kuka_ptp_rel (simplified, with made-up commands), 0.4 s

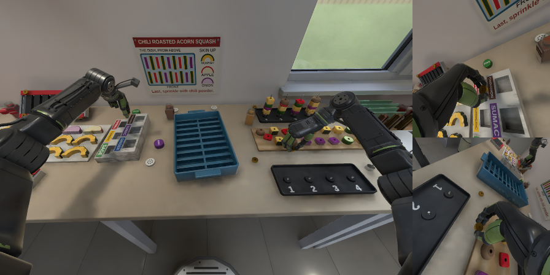R joints 64 48 -47 56 99 -99 -86, 522 -361 50, -1 0 -100, -3 100 0, 18, tips 15 30 124, 24 62 125, 7 64 125, -10 40 60, -21 40 54. L joints 84 39 -74 55 56 -68 40, 688 374 107, -2 1 -100, -93 -38 1, 18, tips 15 -30 124, 24 -62 125, 6 -63 125, -10 -43 56, -22 -42 51. Torso joints 420. Base. Head 0 44. Camera 107 -1 512, 72 0 -70, 0 -100 0

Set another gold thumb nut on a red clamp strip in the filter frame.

R: PTP_REL {A1 5.00, A2 0.01, A3 1.23, A4 0.51, A5 0.06, A6 -4.90, A7 3.80}
R: GRIP(3.1)
R: SET_ring({ring_x 0.1, ring_y 0.9, ring_z -1.5})
R: SET_little({little_x -0.5, little_y 1.3, little_z -2.4})
L: PTP_REL {A1 0.01, A2 -0.06, A3 -0.01, A4 -0.09, A5 0.00, A6 0.01, A7 -0.03}
L: GRIP(3.1)
